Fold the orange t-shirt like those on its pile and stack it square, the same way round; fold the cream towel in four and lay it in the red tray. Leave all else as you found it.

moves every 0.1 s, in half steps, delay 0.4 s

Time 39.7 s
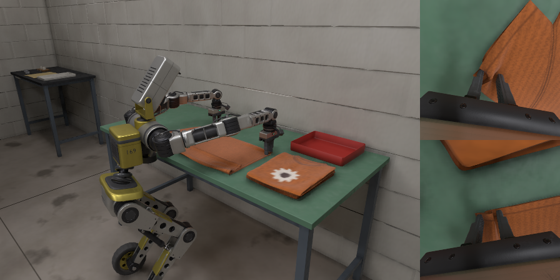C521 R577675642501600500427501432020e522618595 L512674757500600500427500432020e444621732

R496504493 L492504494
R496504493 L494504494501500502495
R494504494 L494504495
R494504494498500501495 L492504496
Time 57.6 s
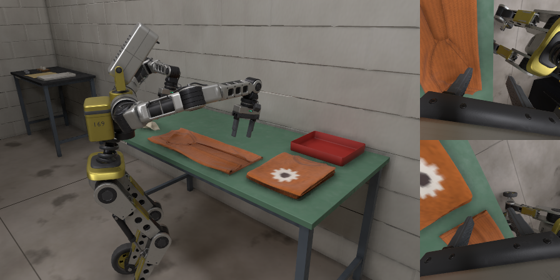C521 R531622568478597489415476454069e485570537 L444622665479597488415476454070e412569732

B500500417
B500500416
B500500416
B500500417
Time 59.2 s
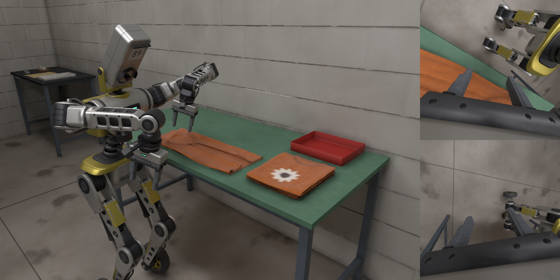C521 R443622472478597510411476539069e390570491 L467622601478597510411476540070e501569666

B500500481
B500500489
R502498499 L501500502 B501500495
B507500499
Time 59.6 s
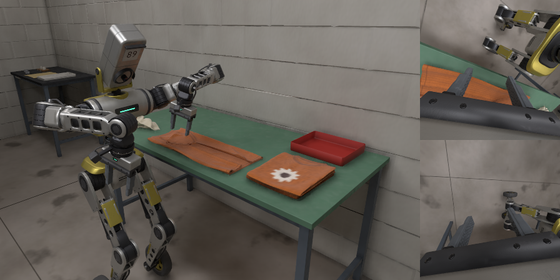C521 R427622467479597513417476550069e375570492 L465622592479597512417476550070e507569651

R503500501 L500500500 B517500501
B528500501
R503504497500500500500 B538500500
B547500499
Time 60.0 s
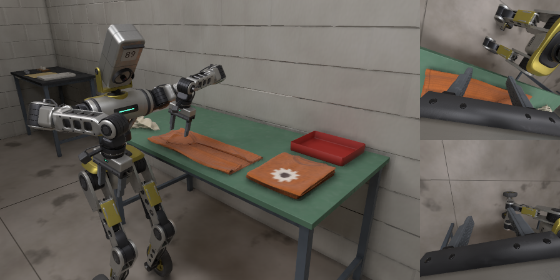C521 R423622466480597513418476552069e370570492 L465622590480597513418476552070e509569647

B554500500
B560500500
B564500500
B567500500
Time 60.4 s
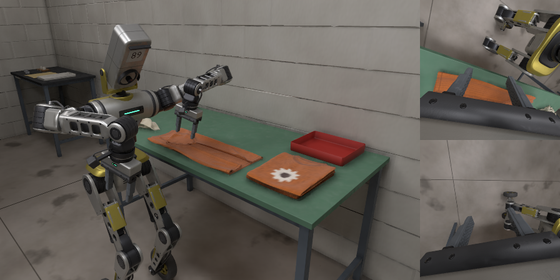C521 R432622457480597513418476552069e378570485 L474622580480597513418476552070e516569639

R500500500 B568500500
B567500500
B564500500
B560500501
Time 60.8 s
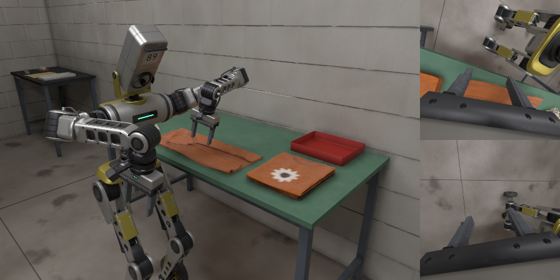C521 R451622437480597513418476552069e396570466 L492622561480597513418476552070e534569621

B554500501
B546500500
B537500500
B528500500
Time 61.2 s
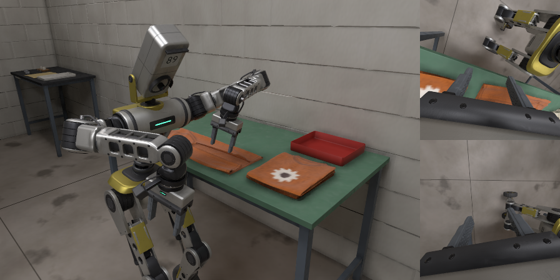C521 R471622417480597513418476552069e416570446 L512622541479597513418476552070e554569600

B517500500
B507500500
B501500504
B499500510
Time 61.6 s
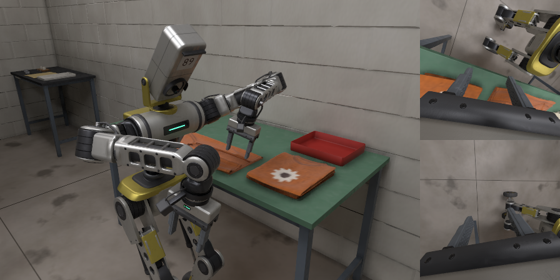C521 R484622403480597513418476552069e430570431 L525622527479597513418476552070e568569586

B500500518
B501500525
R502500499 B501500532
L501500502 B500500539
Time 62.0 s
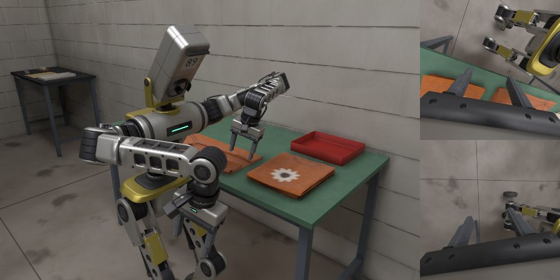C521 R487622402480597513418476551069e434570427 L527622526479597513418476552070e571569583

B500500546
R501500502 B500500552
B500500557
L500500500500498500500 B500500563
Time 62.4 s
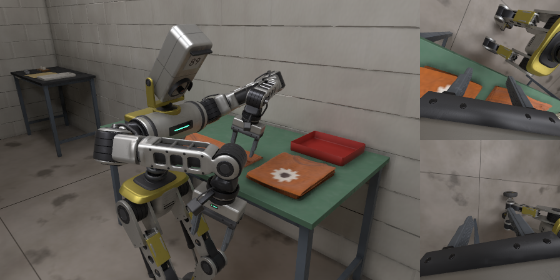C521 R499622405479597511414476544069e442570426 L529622532478597511414476545070e568569591

R501498502 B500500568
B500500572
B500500575
R500500500 B500500579
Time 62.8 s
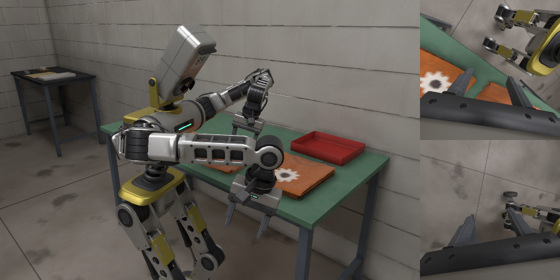C521 R521622414477597508408476530069e460570426 L530622544477597507408476530070e559569608

B500500582
B500500583
B500500584
R500500500 B500500585
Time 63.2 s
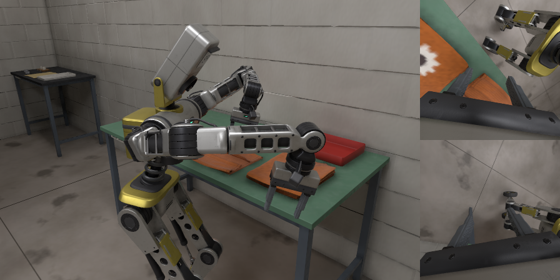C521 R548622432476597503403476509069e485570431 L528622561476597502403476509070e543569630

B500500585
B500500584
B500500582
B500500580
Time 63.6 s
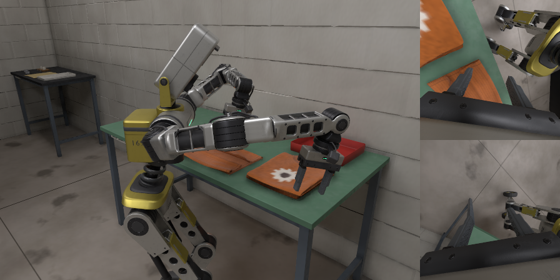C521 R573622459476597496404476485069e512570442 L521622579476597496404476484070e520569649

B500500578
B500500575
B500500571
B500500566
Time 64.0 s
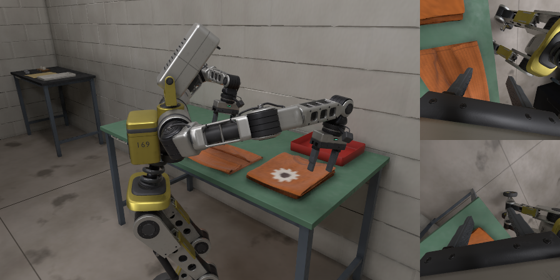C521 R590622492477597490411476461069e536570461 L511622595478597490411476461070e491569663

B500500561
B500500555
R501500497 B500500549
B500500543
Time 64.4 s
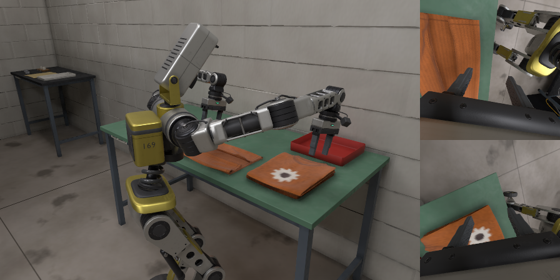C521 R598622523480597486422476443069e553570481 L498622607481597485422476442070e464569668

B500500537
B500500530
B500500523
R499500498 B500500515
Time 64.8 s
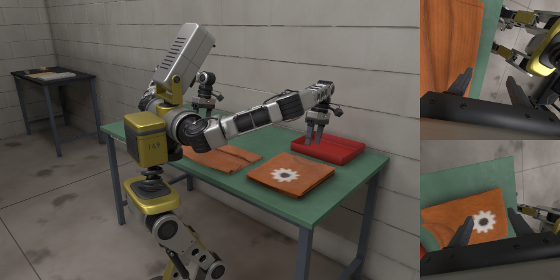C521 R600622547483597483432476431069e562570499 L488622613484597482432476431070e443569668

L502500499 B500500507
R501500497
hold
hold
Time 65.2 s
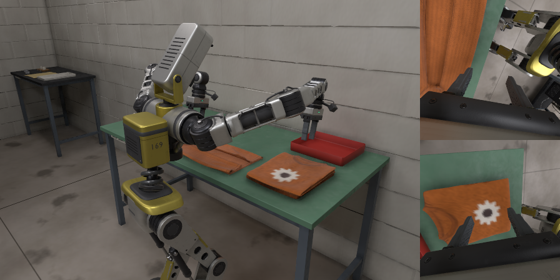C521 R599622559484597481438476426069e566570510 L482622616485597481438476425070e431569667

L500500500500502500500
hold
hold
R472508505501514497497 L533508513501514497497
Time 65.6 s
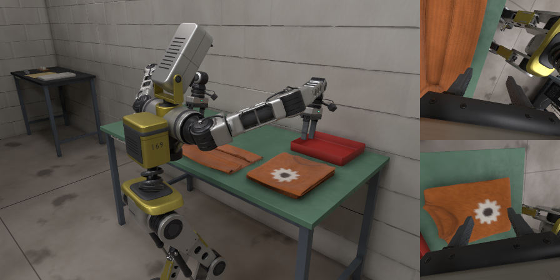C521 R599622559484597481438476425069e567570511 L482622616485597481439476425070e430569667

R445514511504528492495 L567514525504528492495
R437518512503534491500 L582518528505534490500
R437520512503534491497 L580520527505534490497e560500491
R435520514504534492500 L577522526503534491500
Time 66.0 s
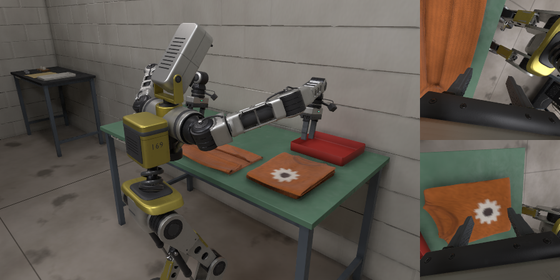C521 R599622560484597482437476426069e567570511 L482622616485597481437476426070e430569667

R436522516504534492497 L575522524503534491497
R438522517506536492500 L572522523505534490500
R441524519506534492497 L570522522505536490497
R441524519504534492500e495488497 L569524520505536490500
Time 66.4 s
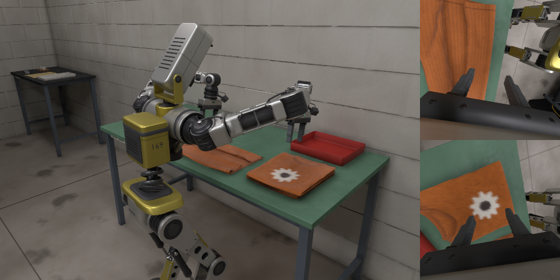C521 R585626562488598488420483443061e566569503 L499626622487598488420482443062e443569666

R442524521504534492500 L567524519505534490500
R442524521504534492500 L564526515505534490500e539510485
R444526522504534492495 L561526514505534490495e536512487
R445526524504536492500 L556526512505534490500e534514487
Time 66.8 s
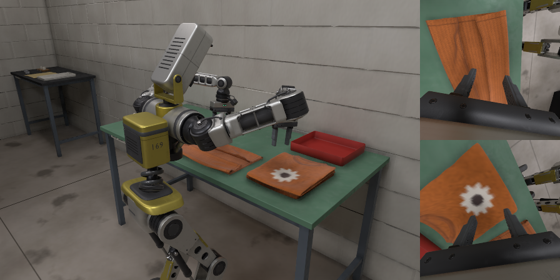C521 R572631566492599494407490465055e565569499 L514631627491599493407489465056e454572664

R445526524504536492500 L554526510503534491500e530518488
R445528524503534495500 L550528507502534493500e533518485
R445528526501534497496 L548528506501534497496
R446530528500536500500 L545530504502534499500
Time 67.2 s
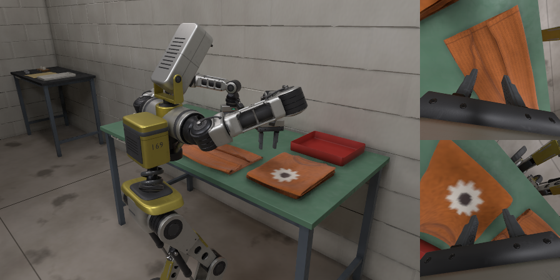C521 R560637571497600498401497489050e565566501 L528637630496600498401496490051e463575660

R446532528500536500500 L544532505499536498500
R446534528500536500500 L543534503499536498500
R445534530500536500497 L540534502502534499497
R447534531500536500500 L540534500502534499500
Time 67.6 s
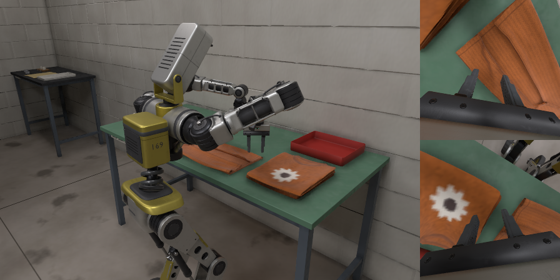C521 R548643577500600500401500515046e564563509 L539643631499600500401499515047e471579657

R447536531502536499500 L538536501499536498500
R448536533503534501500 L535538499499536498500
R448536533501534502496e475506567 L532538496500534500497
R450538535500536500500 L532538494500534500500
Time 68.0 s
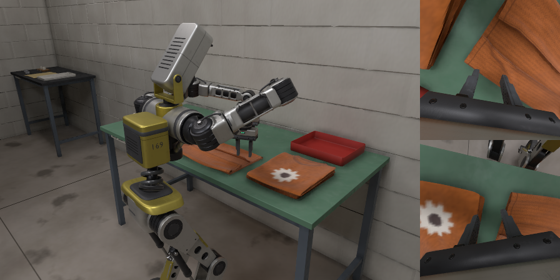C521 R536650583500600499409501541043e562563522 L548650632499600500409499541044e478585652

R454538533500534500500 L527536493502532499500
R471524522500520500500 L516522497501522497500
R490508507502508499500 L506508498
hold
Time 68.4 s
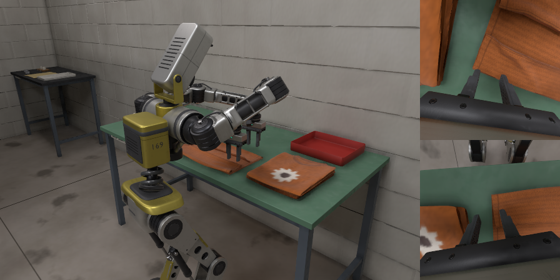C521 R525658590500600499422500563039e558565537 L555658631499600500422500563041e485592647

hold
hold
hold
R499516504500500500503 L499516504500500500503
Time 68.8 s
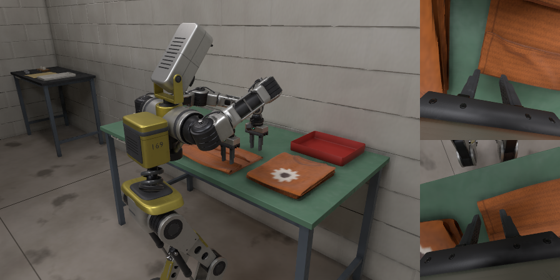C521 R520662594500600500431500573039e554567546 L558662631500600500431500573041e488595643

R499532509500500500505 L498532507500500500504e504508499
R499540509 L498540507e501514496
R500538506 L497536505
R499530504 L497530503
R499524503 L498526501
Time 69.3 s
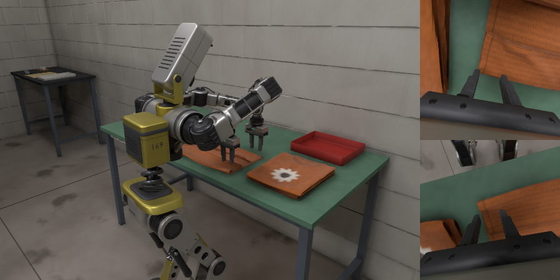C521 R520663594500600500431500573043e554567546 L558663631500600500431500573044e488596643

R501516502 L502516499
R500514500 L500514500
R500510500 L500510500
R500506500 L500508500
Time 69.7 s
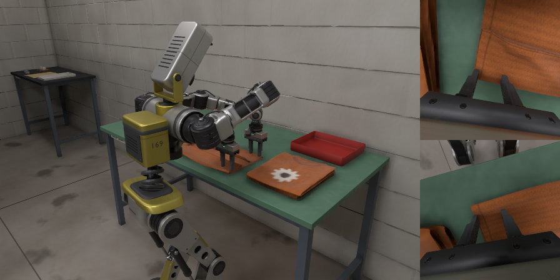C521 R519671596500600500431500573044e554572550 L557671632500600500431500573045e488599643

hold
hold
R498504501498500501490 L497506503501500502490
R495504504498500501490 L495504506501500502490
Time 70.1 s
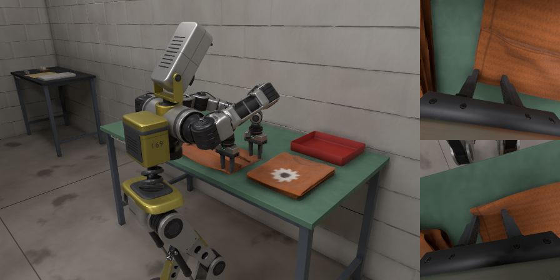C521 R519674596500600500431500572044e553574551 L558674632501600500431500573045e488601642

R494504506501500502490 L494504508500500500494
R494504506501500502490 L492504509500500500490
R495504506500500500490 L494504506501500502492
R495504506500500500490 L494504506499500503490
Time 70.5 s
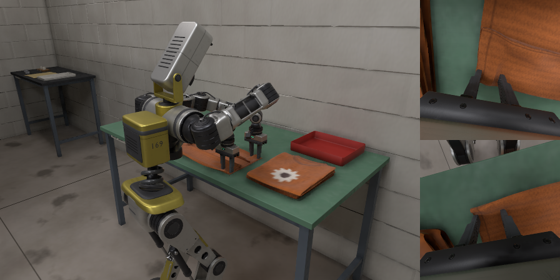C521 R519674596500600500431501573035e553574552 L557674632500600500431500573035e488601642

R494504506 L494504506
R493504504500500500492 L494504506500500500493
R493504504 L494504506
R495504506 L492504507500498500495
